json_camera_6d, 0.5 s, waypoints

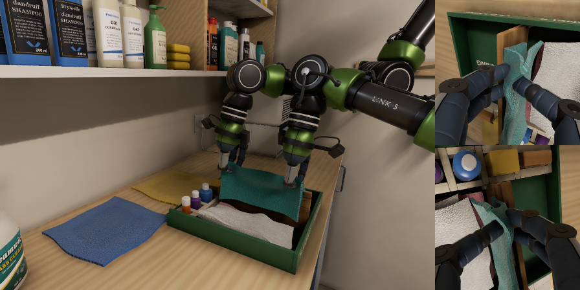R 40 55 684, 7 73 68, 53 -61 59, 2, tips 0 -12 143, 12 5 147, -12 10 145. L 180 81 605, 12 74 66, -51 61 -60, 0, tips 0 12 144, 12 -4 147, -12 -6 145. Base. Camera 386, 2 -96 -27
{"right": {"position": [0.040, 0.055, 0.684], "rotation": [-0.846, -0.319, 0.428, 0.529, -0.610, 0.590], "gripper": 0.002, "thumb": [0.000, -0.012, 0.143], "index": [0.012, 0.005, 0.147], "middle": [-0.012, 0.010, 0.145]}, "left": {"position": [0.180, 0.081, 0.605], "rotation": [0.853, 0.264, -0.450, -0.508, 0.614, -0.604], "gripper": 0.000, "thumb": [0.000, 0.012, 0.144], "index": [0.012, -0.004, 0.147], "middle": [-0.012, -0.006, 0.145]}, "base": [0.000, 0.000, 0.000]}

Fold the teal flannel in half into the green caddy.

{"right": {"position": [0.041, 0.075, 0.693], "rotation": [-0.844, -0.325, 0.426, 0.530, -0.628, 0.570], "gripper": 0.000, "thumb": [0.000, -0.003, 0.140], "index": [0.012, -0.006, 0.142], "middle": [-0.012, 0.006, 0.142]}, "left": {"position": [0.181, 0.102, 0.613], "rotation": [0.855, 0.257, -0.451, -0.500, 0.640, -0.583], "gripper": 0.000, "thumb": [0.000, 0.003, 0.140], "index": [0.012, 0.005, 0.142], "middle": [-0.012, 0.001, 0.142]}, "base": [0.000, 0.000, 0.000]}
